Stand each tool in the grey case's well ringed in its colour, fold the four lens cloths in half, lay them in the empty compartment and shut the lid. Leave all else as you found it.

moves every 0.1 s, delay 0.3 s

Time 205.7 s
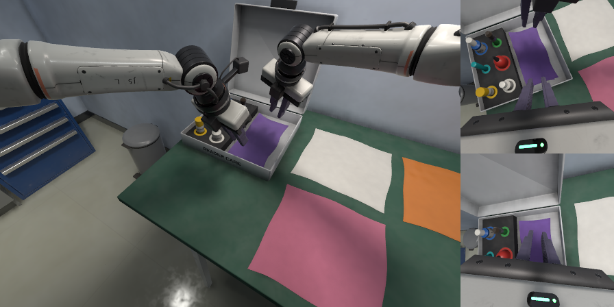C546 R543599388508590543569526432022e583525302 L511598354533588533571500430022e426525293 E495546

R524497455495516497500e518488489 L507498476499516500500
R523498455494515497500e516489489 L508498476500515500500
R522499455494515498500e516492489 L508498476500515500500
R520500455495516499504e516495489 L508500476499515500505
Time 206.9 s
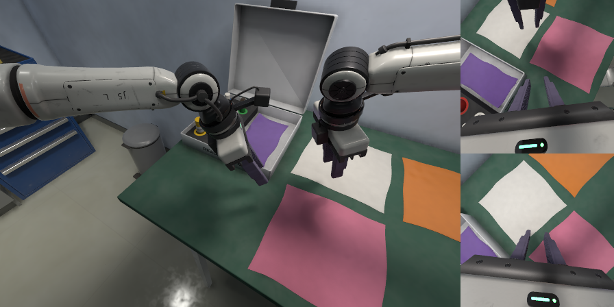C546 R568600328532594511509509401036e609516287 L522600324547588504508500400036e421531293 E495546

R510509454497516500500e513503488 L512508481500515499500
R510508455497516500505e515506487 L512508481500516499505
R509508455497516500500e516506486 L511508481500516499500
R509508455497516500505 L511509481500515500505
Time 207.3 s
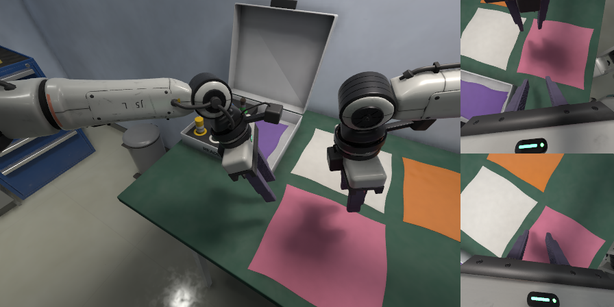C546 R572604308533594500485506401045e615518282 L528603316548587492484500401045e425536294 E495546

R508508460497515500500 L510508483500514500500
R507509466498513500500 L508509485500512500500
R504510475498509500500 L506510490500508499500
R502510485499505500500 L503510494500505499500
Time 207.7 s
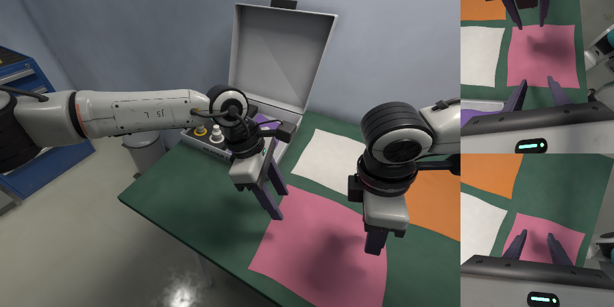C546 R576607289532594489462502408055e622521276 L533607307545587481461500408055e431540295 E495546

R501509494499502500500 L501510497
R501508498 L500509500
R500506500e501507501 L500506501
R500504500e502508500 L500504500
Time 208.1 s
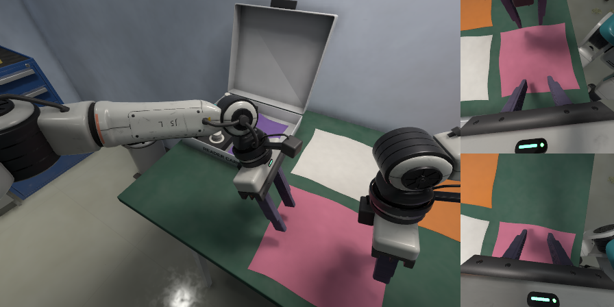C546 R577612279530594484451501413055e626525272 L535611303544587476451500413055e434544296 E495546

hold
hold
hold
R500502500 L500501500
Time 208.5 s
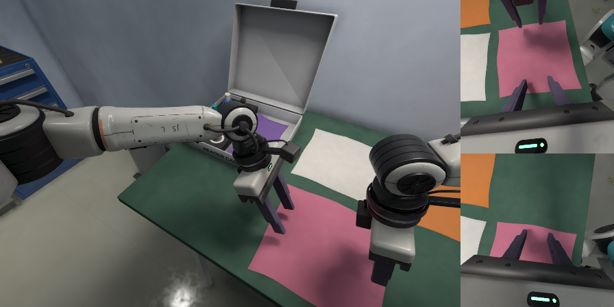C546 R578614279530594483451500413055e626528272 L535614303544587476451500413055e435546295 E495546

R500503500 L500503500
R500506500 L500506500
R500509500 L500509499
R500511499 L500510499
R499511499 L500510499
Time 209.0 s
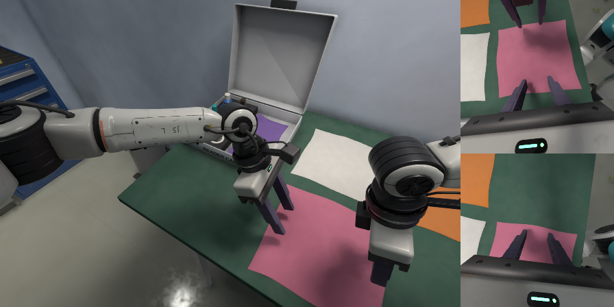C546 R577615279530594483451500413055e626528272 L535614303544587476451500413055e435546295 E495546

R499509500 L500509500
R500506500 L499507500
R500504500 L499504500
R500503500e502504499 L500503500
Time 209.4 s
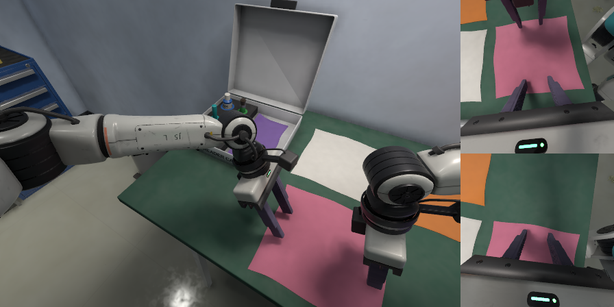C546 R577619279530594483451500413055e626530274 L535618303544587476451500413055e435548295 E495546

Re502508498
hold
hold
R500502500
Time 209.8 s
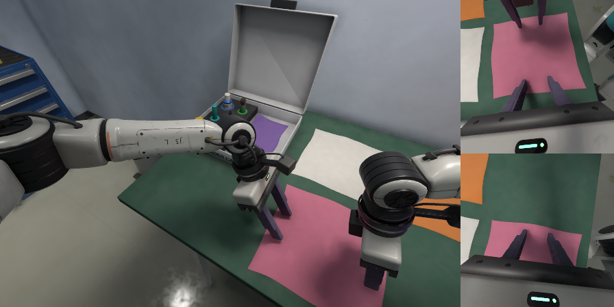C546 R577621279530594483451500413055e626531274 L535621303544587476451500413055e435550295 E495546

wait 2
R500502500500500500494 L500502500500500501494
hold
L500502500500500500500
hold
R500502500501500500494 L500502500500500500494
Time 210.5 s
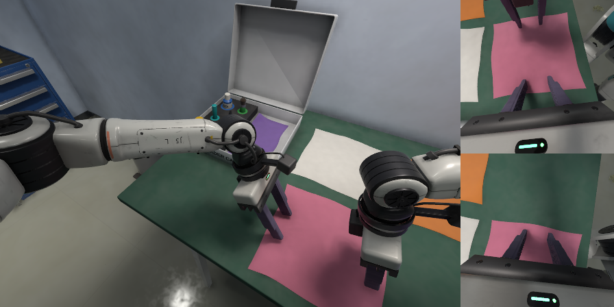C546 R577621279530594483451500413055e626532274 L535620303543587476451500413055e435549295 E495546

hold
R501502501500500500497 L500502500500500500497
hold
hold
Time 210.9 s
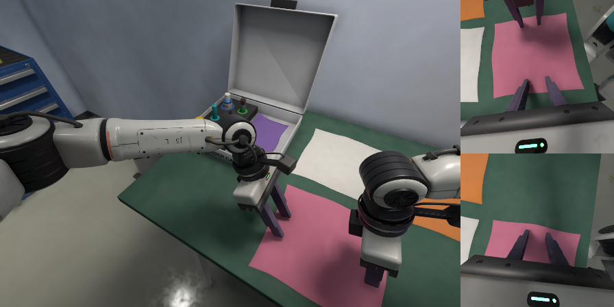C546 R577621279530594484451501413044e626532274 L535620303544587476451500413044e435549295 E495546

hold
R501502501501500500494 L500502500500500501494
hold
R501502500500500500494 L500502500500500500494
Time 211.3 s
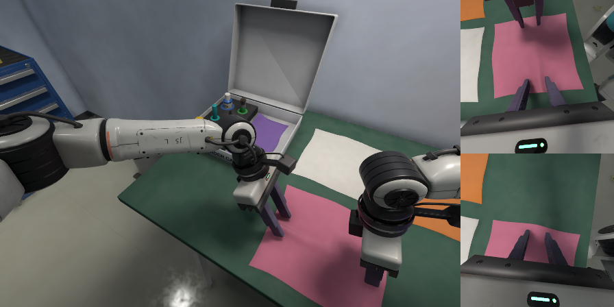C546 R577621279530594483451500413041e626532274 L535620303544587476451500413042e435549295 E495546

hold
R501502501500500500497 L500502500500500500497
hold
hold
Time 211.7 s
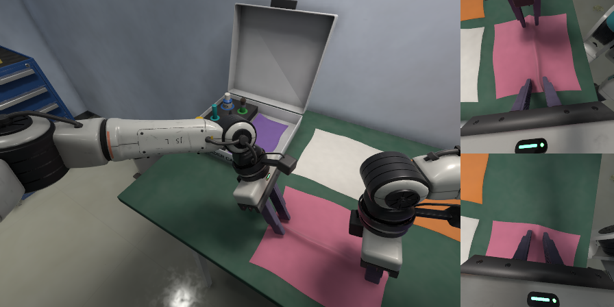C546 R577621279530594484451500413030e626532274 L535620303544587476451500413030e435549295 E495546

hold
R501502500500500500494 L500502500500500501494
hold
R500502500500500500494 L500502500500500500494
hold
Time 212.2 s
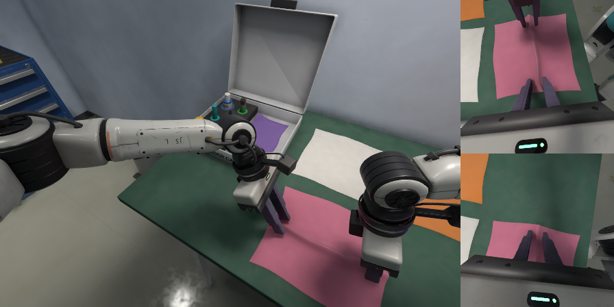C546 R577621279530594484452500413022e626532274 L535620303544587476451500413022e435549295 E495546

R500502500500500500497 L500502500500500500497
hold
hold
hold
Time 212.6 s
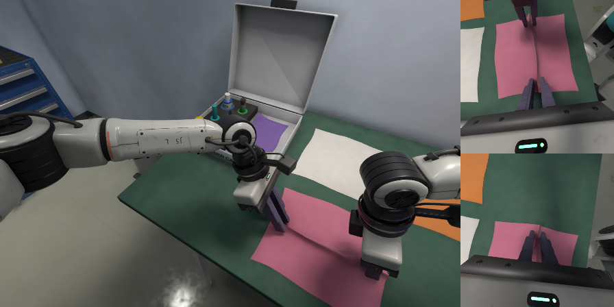C546 R577621279530594484452501413014e626532274 L535620303544587476451500413014e435549295 E495546

R501502500500501500495 L500502500500500500495
hold
R501502500500500500497 L500502501500500501497
hold
R500502500500500500497 L500502502500500500497
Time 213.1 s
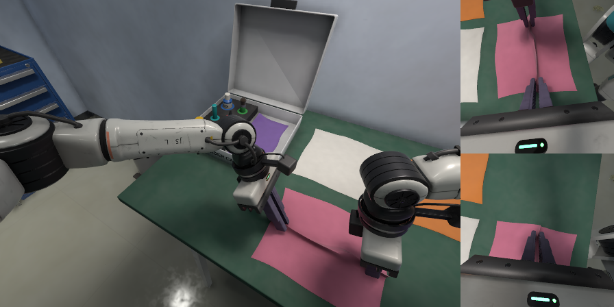C546 R577621279530594484451501413009e626532274 L535620303544587476451500413008e435549295 E495546

hold
hold
L500502502500500500504
hold
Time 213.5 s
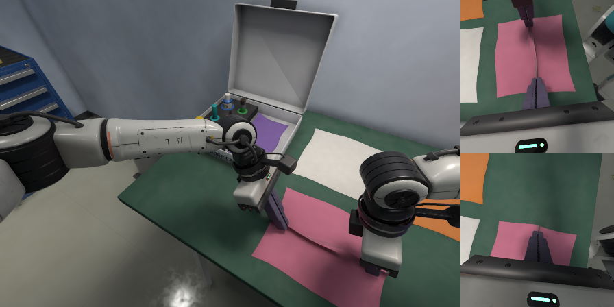C546 R577621279530594484451501413002e626532274 L535620302543587475451500413002e435549295 E495546

R500502499499500501504
hold
R500502500500500500500
hold
hold
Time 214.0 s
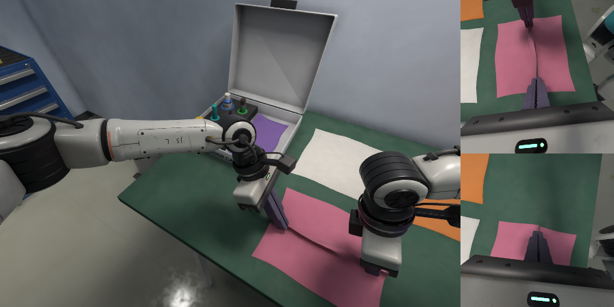C546 R577621279530594484451501413002e626532274 L535620302544586475451499413002e435550295 E495546

hold
hold
R500500499 L500500502e501494501
R500498499 L500498502e501493501
R501493500 L500493501e498494500
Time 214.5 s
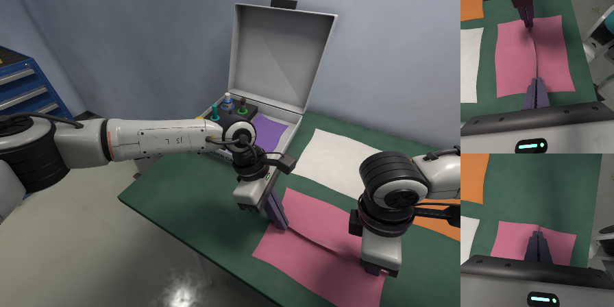C546 R577621279530594484451501413002e626532274 L535620303544586475451499413002e435550295 E495546

R500488500 L500489500e500493501
R500484500 L500485500e499491501
R501481500 L500481500e499490501
R500478500 L500478500e499488501
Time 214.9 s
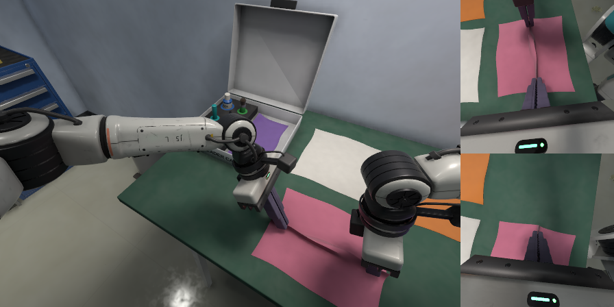C546 R577620279530594484451501413002e626532273 L535619303544587475451500413002e435548295 E495546

R500477499 L500477499e497490500
R500475500 L500475500
R500474500 L500473500
R500473500 L500473500
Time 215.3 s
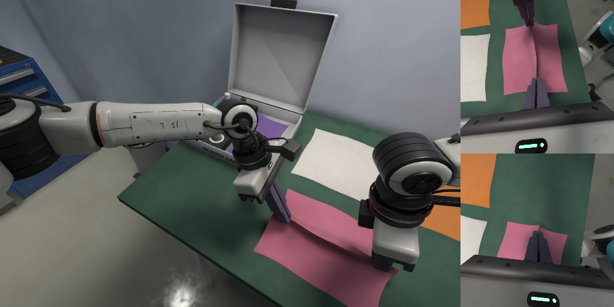C546 R577611279530594484451501413002e627529271 L535611303544587475451500413002e435543296 E495546

R500473501 L500474500
R501475504499499500500 L500475501500498500500
R501478508499497500500 L500477503500496501500
R501482515500494500500 L499481505500494501500
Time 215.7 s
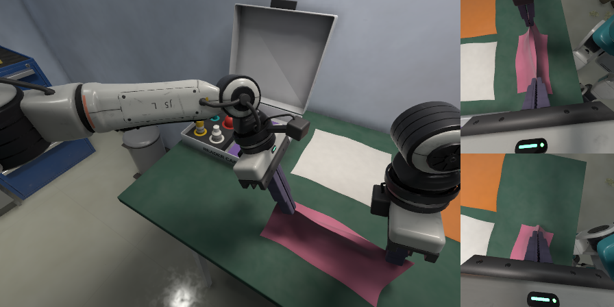C546 R577600279530594484451501413002e628525268 L535600303544587475451500413002e434538296 E495546

R502486523501491500500 L499485508500491500500
R502489529500488500500 L498489510500489500500
R502490533500487500500 L498490511500487501500
R502491534501487500500 L498491512500486501500
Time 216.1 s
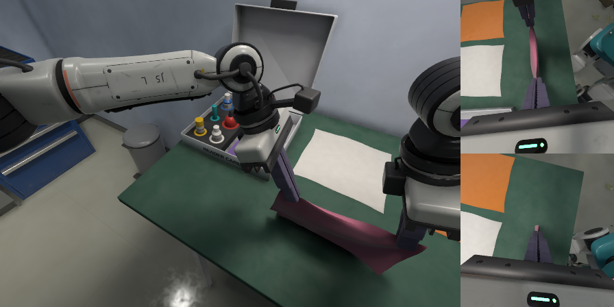C546 R578590282530594485456500410002e628522268 L534590304544587478456500410002e433532296 E495546

R502491534501486500500e493493507 L498491512500487501500
R502491534501486500500 L497491512500487500500
R502490534501486500500 L497491512501486500500
R502491534501486501500 L497491512501486501500
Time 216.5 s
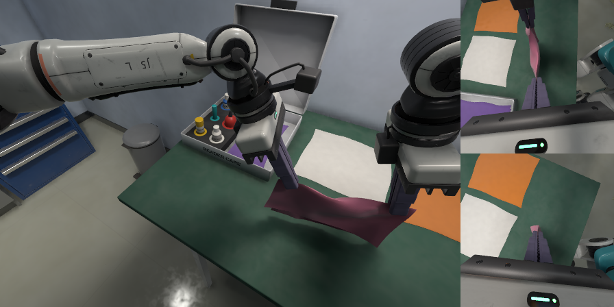C546 R579585296532594491473500404002e625520271 L534585309547587487474499404002e431528295 E495546

R502491534501487501500 L498490511500487501500e499483496
R501492534501487500500 L498492512500487501500e501486497
R500493534501486500500 L499493512500487501500e502488497
R498495533501486500500 L501495512500487501500
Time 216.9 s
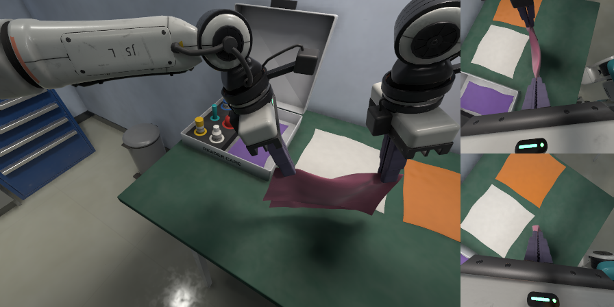C546 R580581311533594498494500400002e622518274 L533581314548588497494500400002e429523293 E495546

R497497532501487501500 L503497512500487501500
R495499531501487501500e491496508 L504499512500487500500
R494500531501486501500 L505500512500486500500
R494499531502486501500 L505500512500486500500
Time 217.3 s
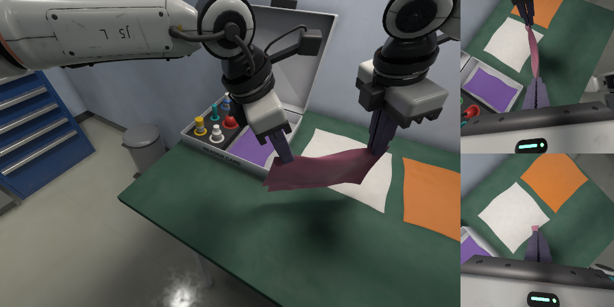C546 R580578326532595505514500401002e619517278 L532577319546589506514500401002e430517292 E495546

R494500531502487501500 L505500512500487501500
R494500531501487501500 L504500512500487501500
R494501531501487500500 L504500512500487500500
R494500531502487501500 L505500512500487500500
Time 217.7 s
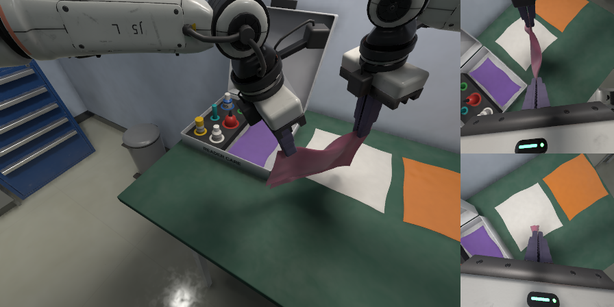C546 R577577339529595512533501406002e614516282 L534577324543589515534499406002e433513291 E495546

R494500531502486501500e490499508 L505500512500487501500
R494500531501486501500 L505500512500487501500
R493500531501487501500 L504500512500487500500
R493500531502487501500 L504500511500487500500
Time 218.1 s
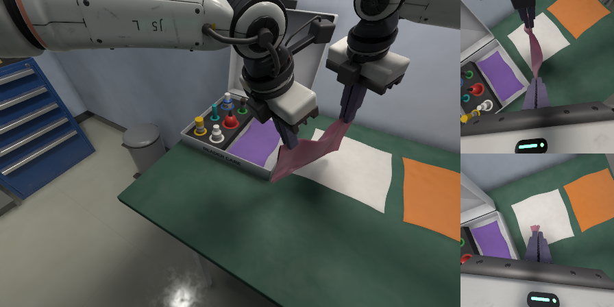C546 R575577353525595518551503414002e610517287 L536577330539589523552499414002e439510291 E495546

R494500530502487500500 L504499511500487501500
R494500529501487501500 L504500511500487501500
R493501528501488501500 L504502512500488500500
R493503526502489501500 L505503513501489500500
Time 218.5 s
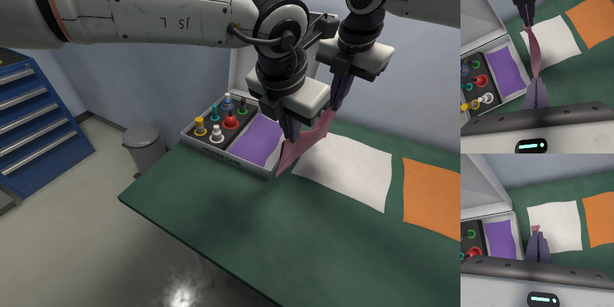C546 R572578367520595523567504426002e604518291 L538578335533590529567499426002e445508290 E495546

R494504524502490501500 L505504512501491500500
R495505520501492501500e487502507 L504505511500492500500
R495508516501494501500 L503507510500493500500
R496509512502496500500 L502510507500496500500
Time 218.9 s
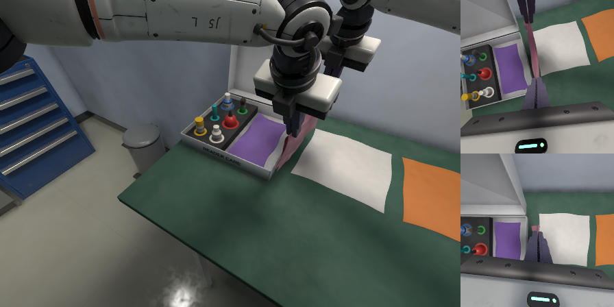C546 R569578379514595527580506440002e598520296 L540578340526590535580500440002e453508289 E495546

R498511507501497501500 L502512504500498500500
R499511503 L501511502
R499510501501500501500 L500510500
R500507500 L499508499
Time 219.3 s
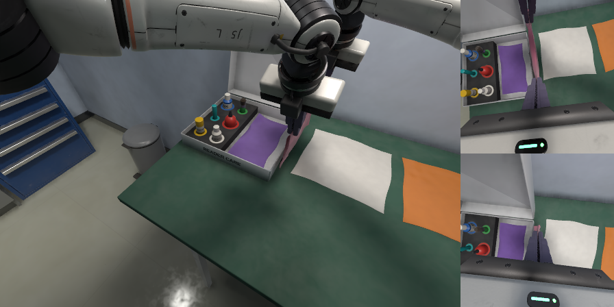C546 R567582386510595530585508448002e593522298 L542582344523590537585500448002e458510289 E495546

R501505500 L499505500
hold
hold
hold
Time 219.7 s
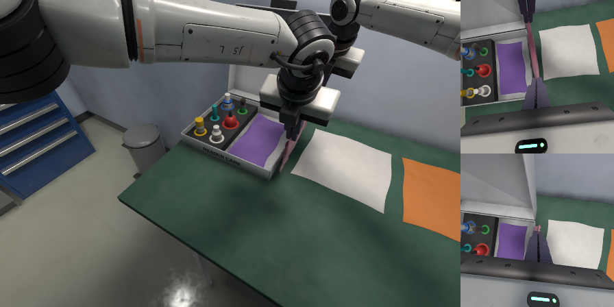C546 R567586387508595531585509449002e594525299 L542586345523590537586500449002e458512290 E495546

hold
hold
hold
hold
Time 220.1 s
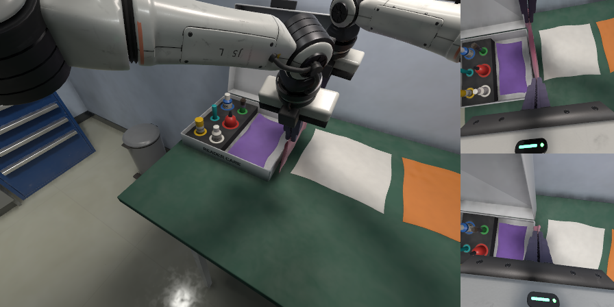C546 R567587387508595531585509449002e594525299 L542586345523590537586500449002e458513290 E495546

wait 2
R498500501 L499500501
R496501502501500500500 L497501502
R494502504 L493502504
R491503505502500501500 L490502505
R488504507502500502500 L487504507
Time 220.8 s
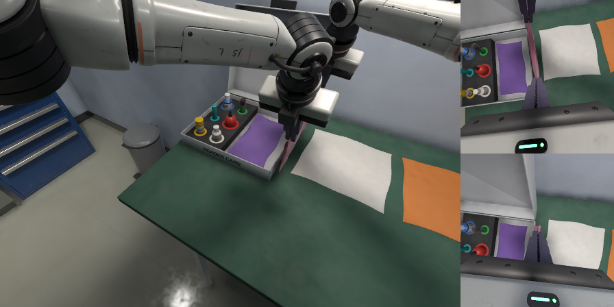C546 R566587387508595531585509449002e593525299 L541586345523590537586500448002e458513290 E495546

R486506508502499502500 L486507508
R484510509503500502500 L485510509
R484514510503500502500 L484513509
R484516510503500502500 L484516509501500500500
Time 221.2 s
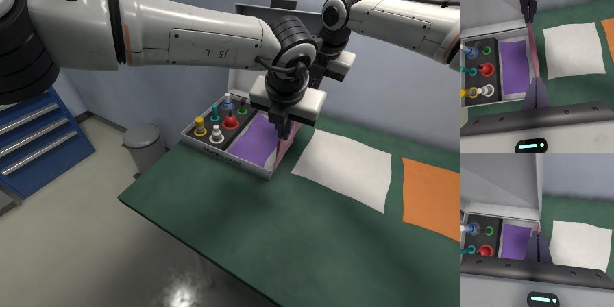C546 R562588390507594533585512449002e591526300 L537588348523590538586500448002e455513291 E495546

R484517510503500502500 L483517510
R484516510504500503500 L484517509501499499500
R485516509504500503500 L484516509
R485515509504500503500 L485516508
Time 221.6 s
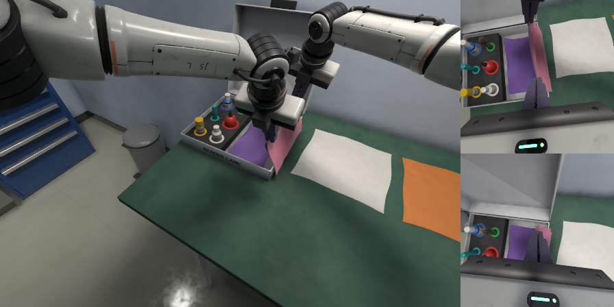C546 R555594394504593537585516449002e587530302 L530594352523590538586500448002e450516292 E495546

R485515509503500502500 L485515509501500500500
R486515508503501502500e489507504 L485515509
R487515508504501502500e492505502 L486514508
R488513508504500503500 L488513507
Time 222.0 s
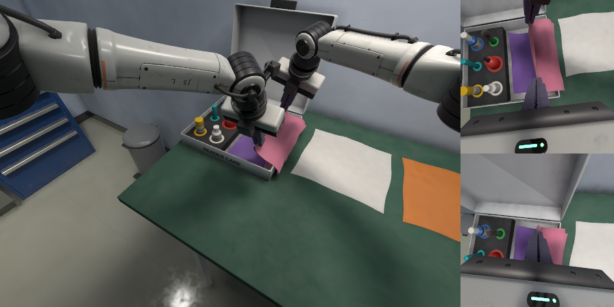C546 R548601398500591542584523450002e584534303 L523601356523589539586500449002e445519294 E495546

R488513507503500503500 L488513507
R489512506503500502500 L488513507
R490511506503500502500 L489512506
R490511506503501502500 L490511505
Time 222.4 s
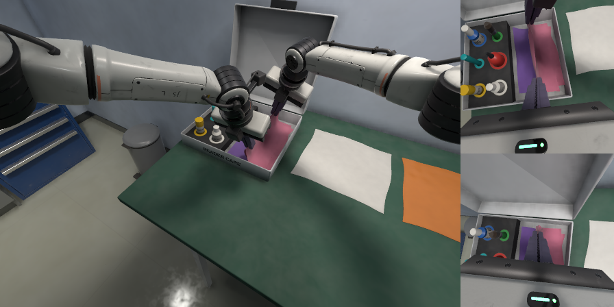C546 R543607401497589546583528451002e580537304 L517607359523589540586500449002e441523295 E495546

R490510506 L491510505
R492509506502500501500 L491508506
R492507505502500501500 L491507505
R493505504501500501500 L493505504
